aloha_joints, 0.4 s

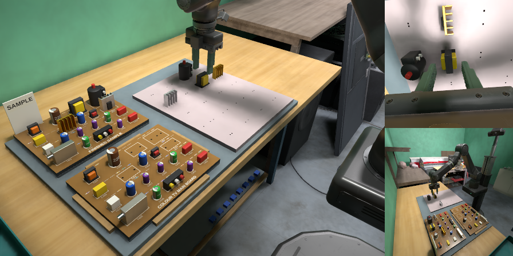R joints -2 53 68 0 60 93, 660 -44 848, 0 0 -100, -100 1 0, 46. Torso joints 417. Camera 112 680 1291, 50 -62 -60, -77 -64 1
[-0.034, 0.919, 1.180, 0.004, 1.045, 1.616, 0.42, 0.417]

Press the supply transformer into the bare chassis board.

[-0.035, 0.922, 1.184, 0.001, 1.036, 1.620, 0.42, 0.417]
